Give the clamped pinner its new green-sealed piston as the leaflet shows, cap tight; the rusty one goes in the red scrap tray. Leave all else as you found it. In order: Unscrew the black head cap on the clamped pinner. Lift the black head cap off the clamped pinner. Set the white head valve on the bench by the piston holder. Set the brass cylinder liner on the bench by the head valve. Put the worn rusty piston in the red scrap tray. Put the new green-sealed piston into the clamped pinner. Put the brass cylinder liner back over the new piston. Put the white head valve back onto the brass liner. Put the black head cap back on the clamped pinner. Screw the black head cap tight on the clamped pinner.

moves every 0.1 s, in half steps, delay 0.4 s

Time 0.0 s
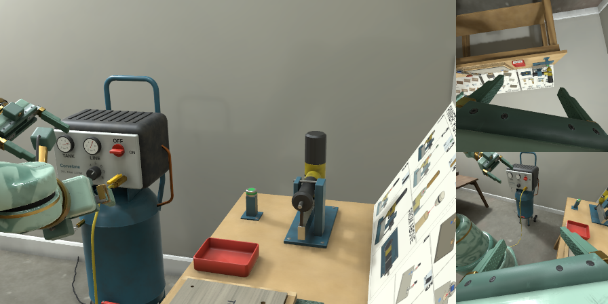C518 R438580443496548587597479516110e392515357 L400583547586544474542467585110e291529536

hold
B501502498
B505506492
B510511485
B514516477
B519522470
B524527463
B527531457
B531535451
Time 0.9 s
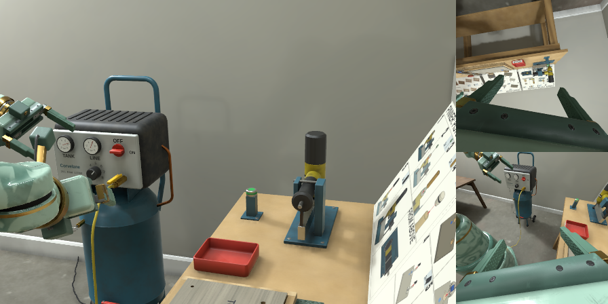C518 R439580444499548588597479512110e390515359 L403583550585544471545467583110e293529541

B534538447
B537540443
B539542441
B540543439
B541544437
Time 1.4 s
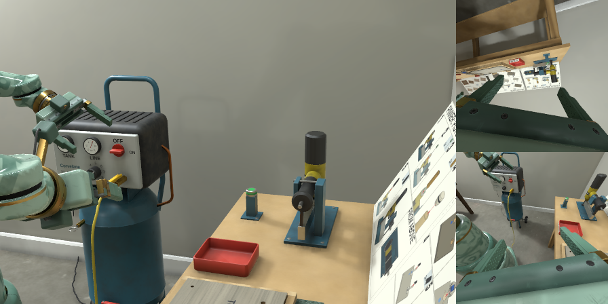C518 R441580451514548587598479496110e380515374 L423583562579544458558467575110e312529568

B540544438
B539543439
B538542441
B536540444
B534537449
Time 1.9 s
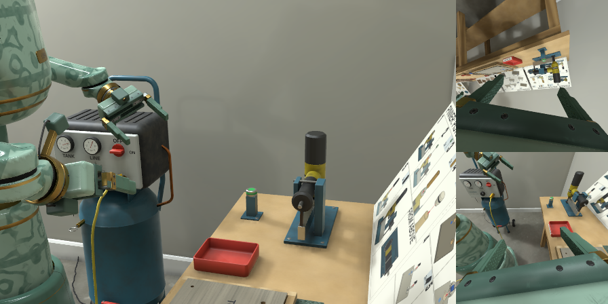C518 R446580461533548581594479474110e369515400 L455583573567544441574467559110e347529604

B530534453
B526530458
B523525465
B518520472
B513515479
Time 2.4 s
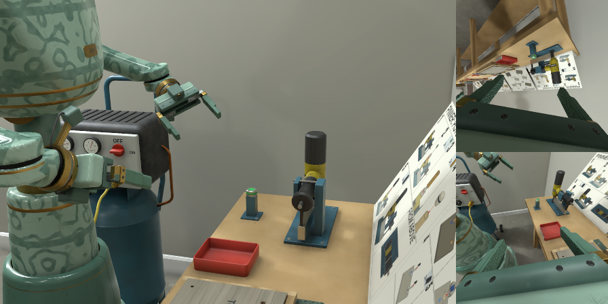C518 R453580469550548572586479454110e364515426 L485583576553544428585468542110e388529630

B509510486
hold
hold
hold
hold
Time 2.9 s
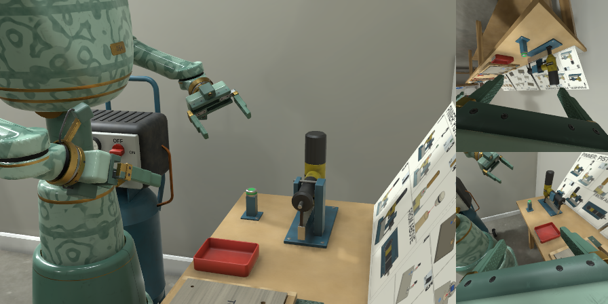C518 R458580472558548566581479445110e364515441 L501583575544545422589468532110e413529641

hold
R502488501
R500472500
R498458499
R497448501
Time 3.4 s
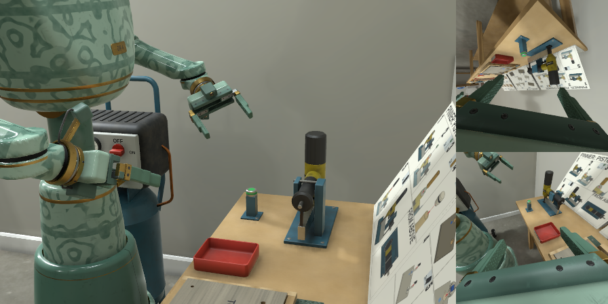C518 R457580472558548566580479444110e364515442 L502583574544545422589467532110e415529642

R499456502
R502470501
R502486501
R500494500
hold
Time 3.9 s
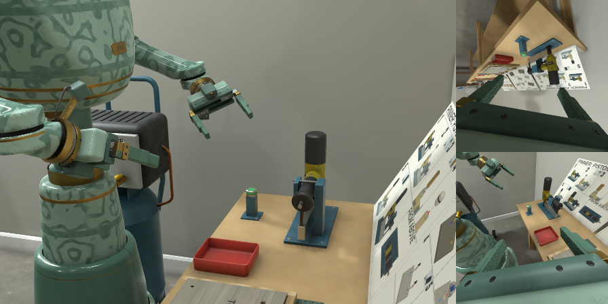C518 R457570472558549565580479444110e362509438 L502583574544544422589467532110e415529641

hold
hold
R500504500 L500498500
R500508500e502504497 Le499504506
R500512500e504508493 Le498508508
R500516500e504512493 Le498512511
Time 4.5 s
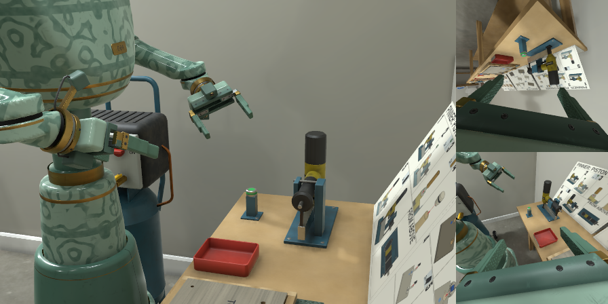C518 R457567472558548566580479444110e362507436 L502583575544544422589467532110e415529641

R500520500e504516493 Le499514513
R500524500e504522493 L500498500e498518515
R500528500e503526495 Le498520515
R500534500e503530495 Le498522515
R500536500e503532495 Le500524516
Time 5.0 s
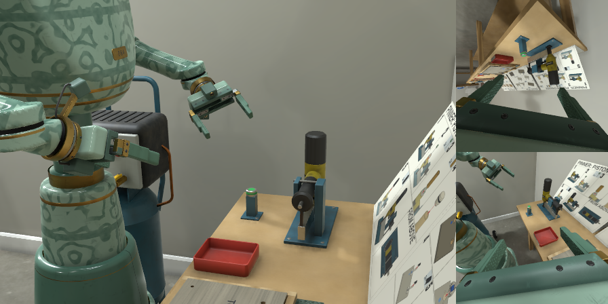C518 R457571472558548566580479444110e362508435 L502583575544545422589467532110e415531643

R500538500e503534495 Le500526516
R499540502e502536497 Le500526516
R500542500e504536498 L500498500e501526514
R500542500e504538498 Le501526514
R500542500e504538498 Le502528513
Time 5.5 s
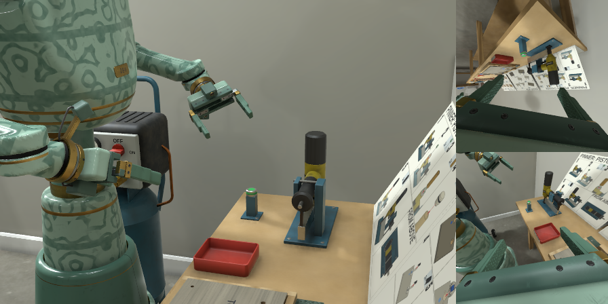C518 R457580472558548566580479444110e363516433 L502583575544545422589467532110e415537647

R500542500e502538497 Le500530512
R500540500e502536497 Le501530510
R500538500e502534497 Le503528511
R500536500e502532497 L501500498e503528511
R500532500e501530494 Le502530508
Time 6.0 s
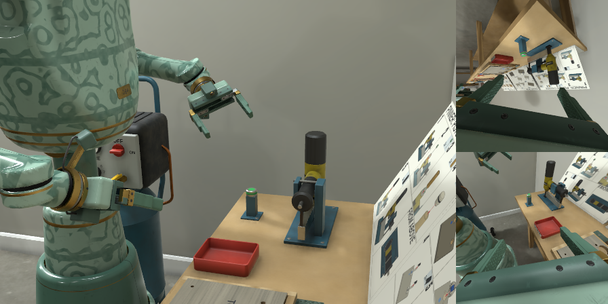C518 R457592472558548566581479445110e364526433 L502583575544545422589468532110e415544652

R500528500e501528494 Le502526508
R499526502e502524497 L500500500e503520506
R499522502e501520498 Le502516504
R500516500e501514498 Le502512504
R500512500e501510498 L502502501
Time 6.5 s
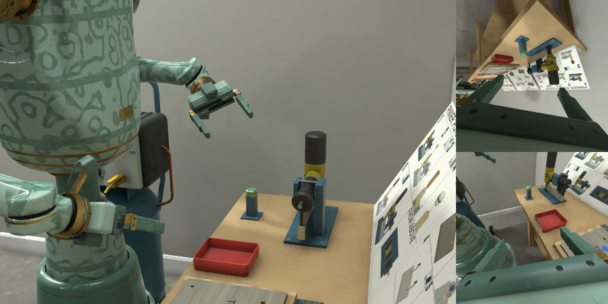C518 R458602472558548566580479444110e365536432 L502583575544545422589467532110e415552654

R500508500e501506498
hold
hold
R498500499475478471460 L498500499519520467500
R500500500450458443460 L498500499537538433500
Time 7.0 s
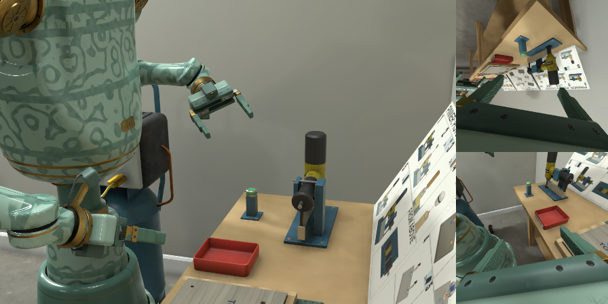C518 R458607472558548566580479444110e365541431 L502583575544545422589467532110e416556656

R500500500443452434463 L499500502543544423500
R500500500442452433500 L499500502544546421500e514484520
R500500500442452433500 L500500500544546421500
R502498501446454438500 L500500500544546421500
R514490508460470461500 L500500500544546421500
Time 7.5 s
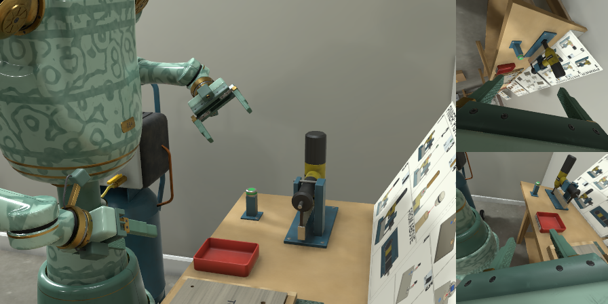C518 R458607472558548566579446470065e363544434 L502583574544544422577436507110e417555658

R529478517479486485500 L500500500543544423500
R548464526482492494500 L500502500543544423500
R560454533478490494500 L501500498542544428500
R567448537475488492500e558510472 L512496491532532456500
R571446537476490490500e566522483 L524490479523520488500
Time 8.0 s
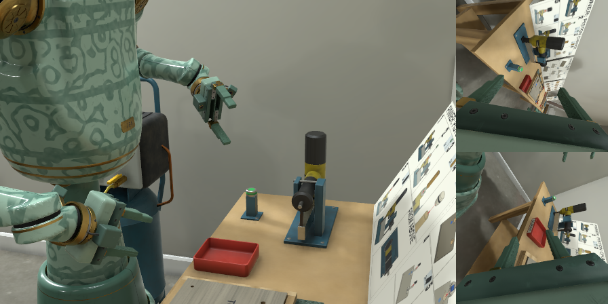C518 R460606474558549565542414528055e361551443 L502583575544544422504412453110e423550664

R573444538476490490500e576526489 L534484469525516501500
R571444537475488492500e587528493 L542482464527518505500
R571444537475488492500e598530499 L546482465529518506500
R573446538475488492500e604526505 L547482467532518505500
R571444537476488490500e612518510 L544480468530520504500
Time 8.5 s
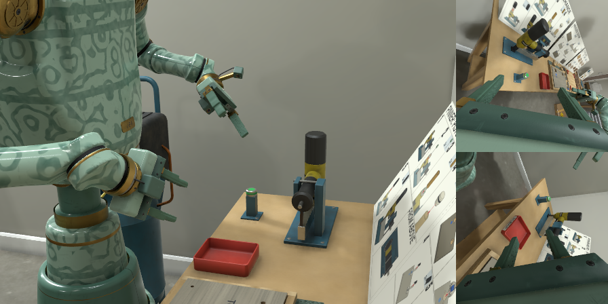C518 R477593483556559559532420551055e374554436 L505582571539551423454439436110e434547668

R571444537476488490500e615510514 L544478468530520504500
R571444537475488492500e618500520 L545478466530520504500
R571444537475488492500e618490525 L546478465530520504500
R569446536476488490500 L545476466530520504500
R564448533477490491500 L545476466528518503500
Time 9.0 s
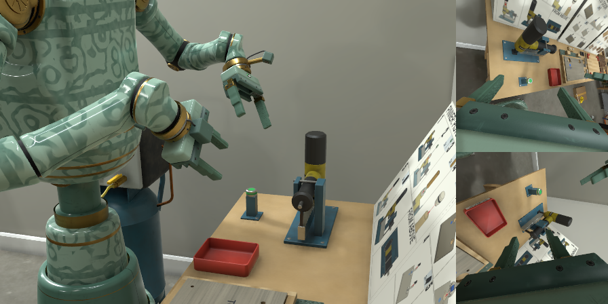C518 R498577493554568549519433572055e402561436 L518577561524573436444457429110e465551659

R550458525482492494500 L545476466528518503500
R532472516483490493500 L546476469531520502500
R514486508470466480500 L547476467531520502500
R502496504454438468500 L545476466528518503500
R498498499447426464500 L545476466528518503500
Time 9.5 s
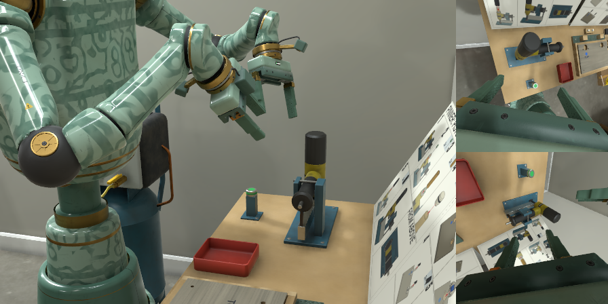C518 R517563503555574538506451587055e433557442 L530571552511589456432475431110e492547640

R498498499445424463500e501488487 L546480469530518501500e536454407
R500500500444424465500 L546490469530518501500
R500500500444424465500 L542504471528518503500
R498498499445424463500 L527520481518512501500
R497500501443424462500 L510530492507512500500
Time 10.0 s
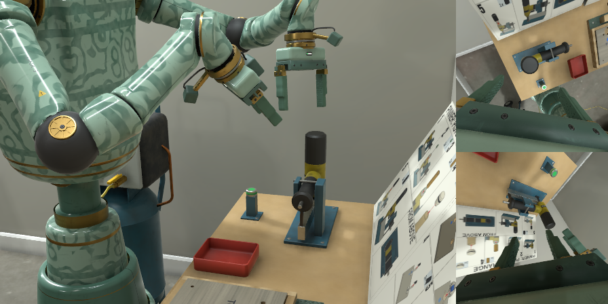C518 R520560504556575536455491589055e440552442 L543565542502598483420491440110e509533616

R498498503443424462500 L501524498501544498500
R499498502443424462500e501490491 L500508500498580499500
R498498499445424463500 L500502500498596499500
R498500499445424463500 L498500499500600500500
R500500500445426463500 L497498501500600500500e492518490
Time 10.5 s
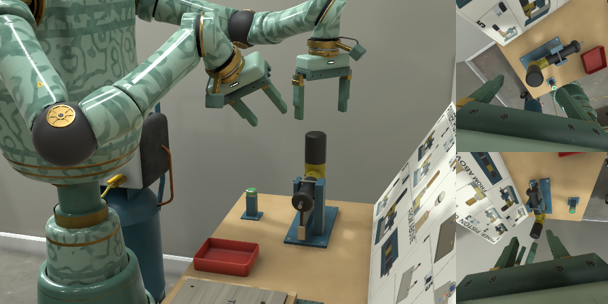C518 R520561504555575536417549526055e441548438 L551569537499600500411499455110e512527597

R500498500449430465500 L499500502500600500500
R499498502468456479500 L500500500500600500500
R500498500488486493500 L500500500500600500500
L497500501500602500500
R497500501 L499498502498600499500
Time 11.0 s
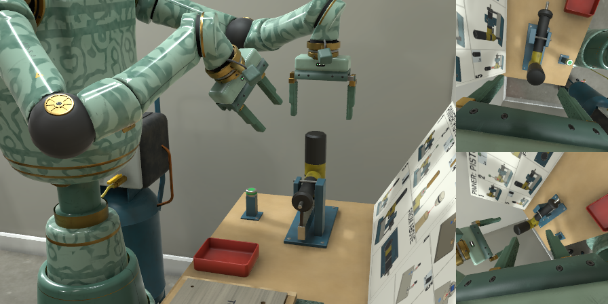C518 R520561504556575536451565441055e442544435 L551569537500600500410500544110e510532595

L500500500499600502500
L498500499499592502500e498502496
L500500500500556500500
L499498502500520500500
hold
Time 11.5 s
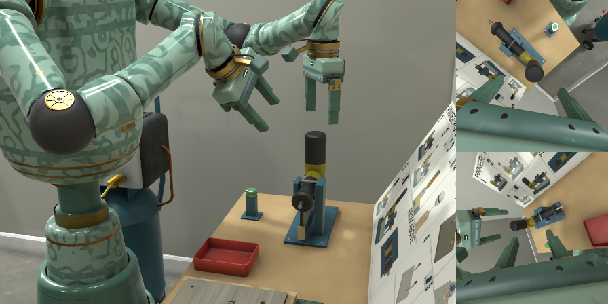C518 R520561504556575536463561430055e442542435 L551569537500600500486500599110e509535593

hold
L500500500
hold
R500498500497494498500 L498502499500500500460
R500498500477468484500 L493516500
R500500500455438469500 L490532501
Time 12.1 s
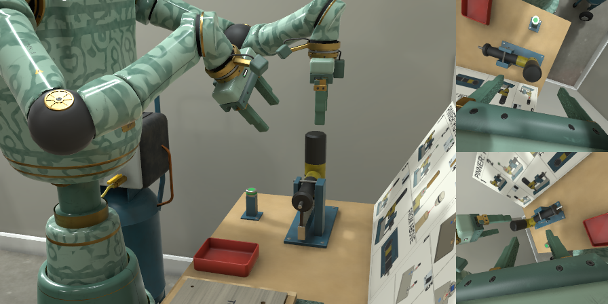C518 R520561504556575536463561430055e442542435 L551569537500600500521500598110e508535592

R499500502445426463500 L487546502499504497500
R497498501443424462500e501490494 L486552501499510497500
R497498501443424462500 L490548501500520500500
R500498500448430467500 L495540501500530500500
R500498500468458479500 L497532501500534500500
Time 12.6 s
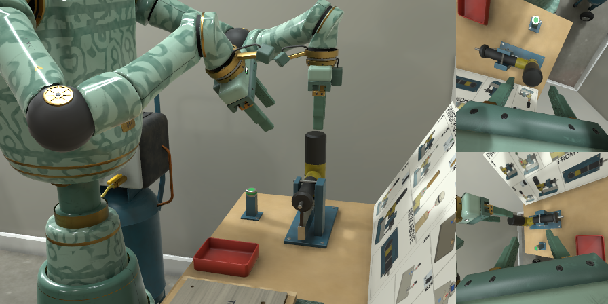C518 R520561504555575536498545411055e442541434 L550575537500600500522500598070e507538592

L498530499500534500500
R498500499500498500500 L498526499500530500500
L499520502500524500500
R500498500500500500500 L499510502498514499500
hold
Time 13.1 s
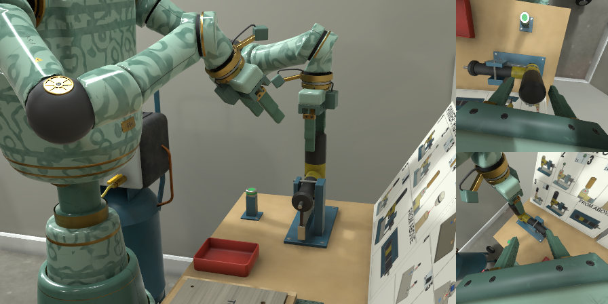C518 R520561504556575536554500416055e443537432 L548586537500600500545500589070e503545593

hold
hold
L500500500500500500460
L500500500500500500460
L498498499500500500460
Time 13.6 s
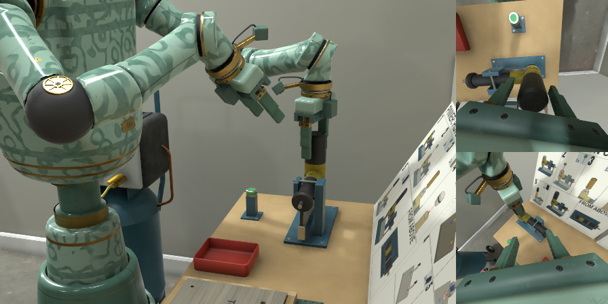C518 R520560504556575536555500416055e443537432 L548590537500600500558500582070e502547593

L497498498500500500490
L497498498500492500490
L497498498500454500490
L497498498500414500500
L497498498500394500500
L498498499500390500500
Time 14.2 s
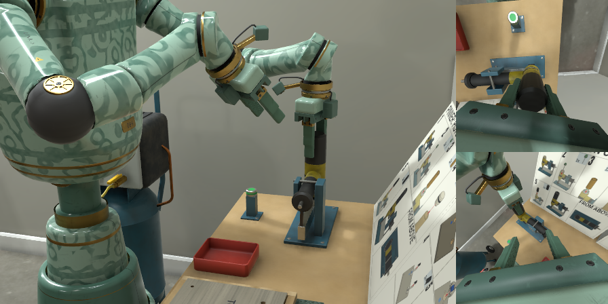C518 R520561504555575536555500416055e443537432 L548590538501600500557500582046e502547593

L498498499500390500500e495506493
L498498499501392498500
L497498501501392498500
L497498501501394498500
L497498501501394498500
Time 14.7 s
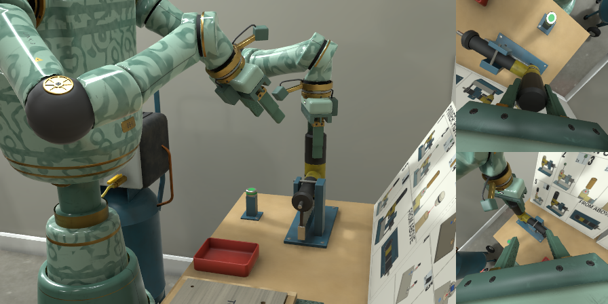C518 R520561504556575536555500416055e443537432 L548590537500600500486500599046e502547593

L497498501503394499500
L496498502503392499500
L496498502503392499500
L495498501503394499500
L495498501502394501500e493506491
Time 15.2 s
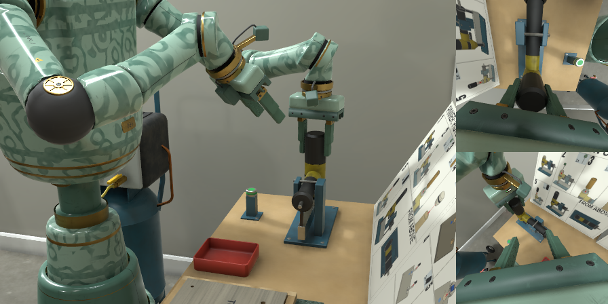C518 R520561504555575536555500416055e443537432 L548590537500600499408500539046e501548592

L495498501502392501500
L495498501502392501500
L493498500502394501500
L493496500502394501500
L493496500502392501500
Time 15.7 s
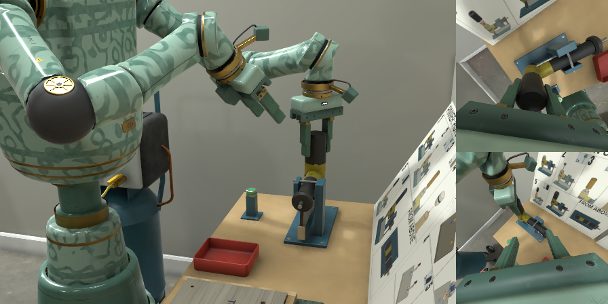C518 R520561504555575536555500416055e443537432 L549590537500600499419500441046e500549591

L493496500502394501500
L491496499502394501500e490508485
L492496498502394501500
L492496498502394501500
L492496498502400501500
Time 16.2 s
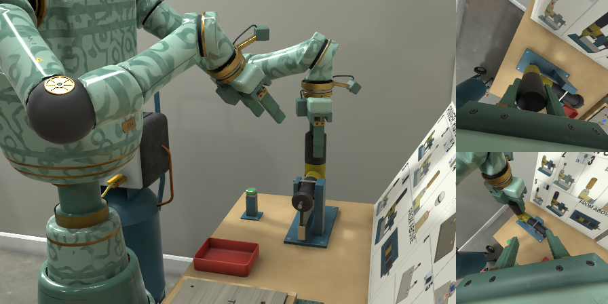C518 R520561504555575536555500416055e443537432 L549590537500600499510499400046e499550589

L492496498502438501500
hold
hold
hold
L493498496502500501514
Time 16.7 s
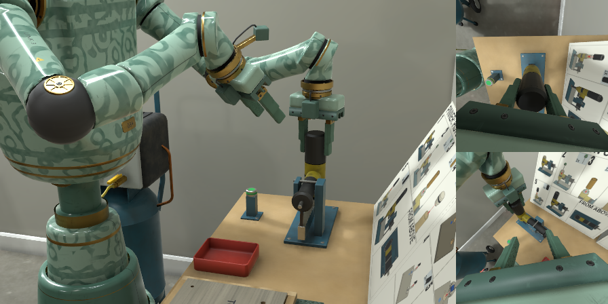C518 R520561504555575536555500416055e443537432 L549590538501600499589499455046e496552587

hold
hold
hold
L501498503500526500500
L499498502500568500500
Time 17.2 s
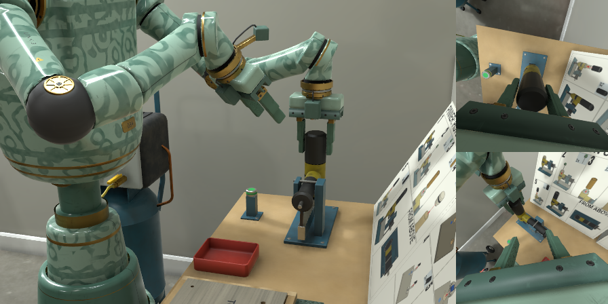C518 R520561504555575536555500416055e443537432 L548590537501600499593499463061e496552586

L500498500500594500500
L500498500499602502500
L499500502499604502500
L499500502500602500500
L500498500500604500500
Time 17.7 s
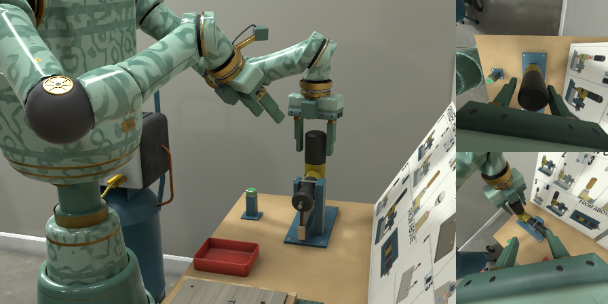C518 R520561504556575536555500416055e443537432 L548590537501600500581500442060e497552587

L500498500500604500500
L500500500499604502500
L500500500499604502500
L499500502500604500500
L497498501500602500500
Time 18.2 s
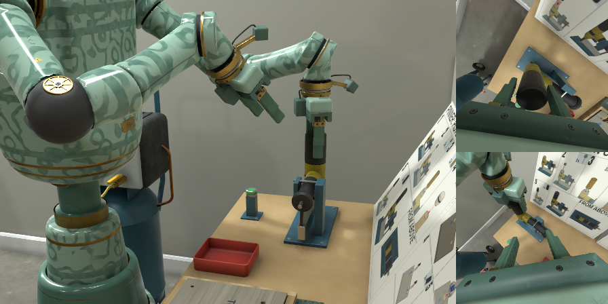C518 R520561504556575536555500416055e443537432 L548590537500600500496500400060e499550589

L498498499500602500500
L500498500500604500500
L499498502500604500500
L499500502500604500500
L500500500500604500500
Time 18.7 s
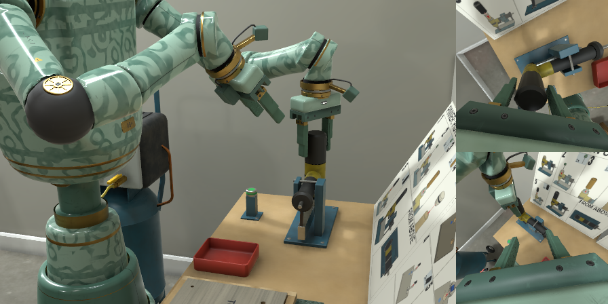C518 R520561504556575536555500416055e443537432 L548590537500600500414500449060e500548591

L500498500500604500500e499500497
L498498499500604500500
L498500499499604502500
L500500500499602502500
L499500502500602500500
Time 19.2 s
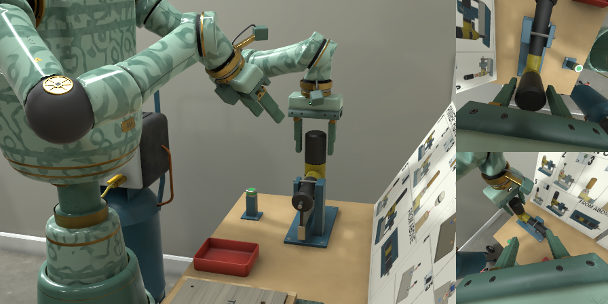C518 R520560504556575536555500416055e443537432 L548590537500600500411500545060e501547592

L499498502500604500500
L500498500500604500500
L500500500500580500500
L499500502500536500500
hold
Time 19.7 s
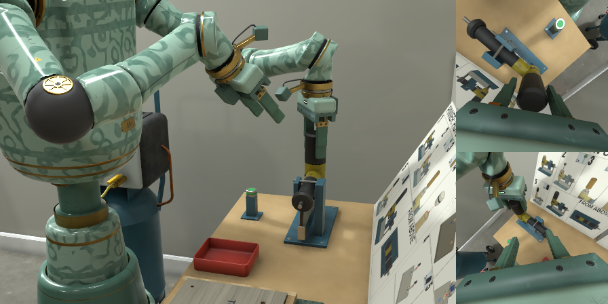C518 R520561504556575536555500416055e443537432 L548590537500600500489500599060e502547592

L500498500498500499500
hold
hold
L497500501500500500460
L497500501500500500460
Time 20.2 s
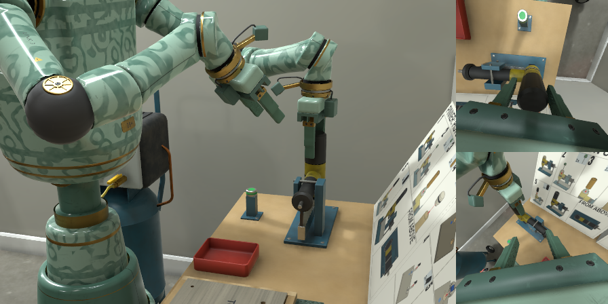C518 R520561504556575536555500416055e443537432 L548590537500600500544499590060e502546593

L500498500500500500460
L499498497500500500490
L499498497500476500490
L499498497500434500490
L498498499500404500500e497506494
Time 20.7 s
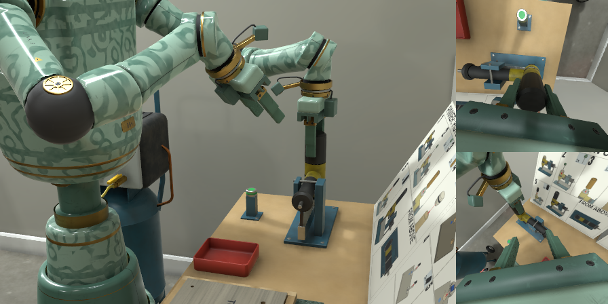C518 R520561504556575536555500416055e443537432 L548590538501600500544500590047e502546593

L498498499500396500500
L500498500500396500500
L500498500500396500500
L500498500500396500500
L499498502501396498500
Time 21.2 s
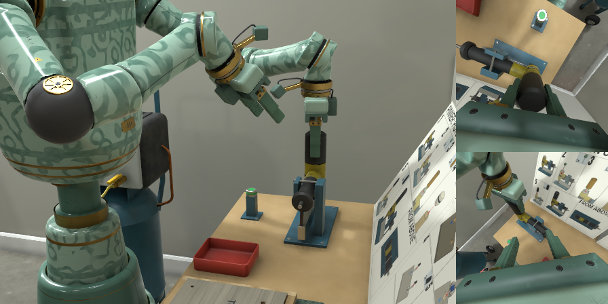C518 R520561504556575536555500416055e443537432 L548590537500600500503500600047e502547593

L501498503501396498500
L500498504501396498500e494504494
L500498504501396498500
L500498504503398499500
L498498503503398499500
